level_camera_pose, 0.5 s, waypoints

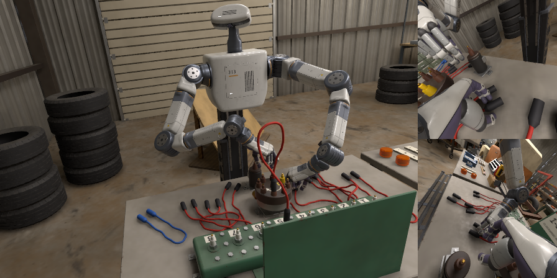R 183 548 1030, 8 99 10, 97 -5 -25, 33, tips 15 23 125, 23 70 126, 6 71 125, -9 40 66, -21 39 60. L 307 654 1009, 1 98 21, 96 5 -28, 28, tips 15 -25 124, 23 -69 126, 7 -68 126, -10 -40 66, -21 -39 60. Base. Camera 674, -3 37 93, 100 9 0
R546637507508599510597495475033t500500500i500500500m500500500r500500500l500500500 L577664502501598521596505472028t500500500i500500500m500500500r500500500l500500500 B500500500

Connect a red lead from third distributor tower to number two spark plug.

Rt500499500r500500499 L577665503501598521596505472029l500500499
